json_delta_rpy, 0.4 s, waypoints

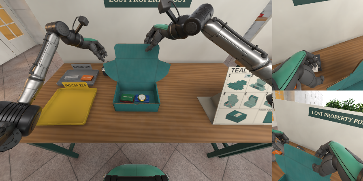R 607 -51 1090, 19 51 -84, 96 9 27, 20, tips 15 30 124, 21 64 125, 4 64 125, -13 65 121, -28 66 110. L 661 190 1009, 0 -47 -88, -100 2 -1, 36, tips 15 -21 125, 21 -73 126, 4 -72 126, -13 -74 122, -27 -75 109. Base. Head 0 39. Camera 147 0 1278, 68 0 -73, 0 -100 0

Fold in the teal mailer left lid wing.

{"right": {"position": {"x": 0.5, "y": 0.0, "z": -5.7}, "grip": 0.08, "thumb": {"thumb_x": 0.1, "thumb_y": 6.2, "thumb_z": 0.0}, "index": {"index_x": 0.0, "index_y": -6.5, "index_z": 0.0}, "middle": {"middle_x": 0.0, "middle_y": -6.5, "middle_z": 0.0}, "ring": {"ring_x": 0.0, "ring_y": -6.5, "ring_z": 0.0}, "little": {"little_x": 0.0, "little_y": -9.7, "little_z": 0.0}}, "left": {"position": {"x": -1.2, "y": -7.2, "z": -16.7}, "rotation": {"roll": 0.0, "pitch": 0.0, "yaw": 0.4}, "grip": 0.33, "thumb": {"thumb_x": 0.1, "thumb_y": -1.6, "thumb_z": -0.2}, "index": {"index_x": 0.0, "index_y": 2.8, "index_z": 0.0}, "middle": {"middle_x": 0.0, "middle_y": 3.2, "middle_z": -0.5}, "ring": {"ring_x": 0.0, "ring_y": 2.7, "ring_z": 0.0}, "little": {"little_x": 0.0, "little_y": 1.7, "little_z": 0.0}}, "base": {"forward": -0.1, "left": 0.0, "turn_left": 0.0}}
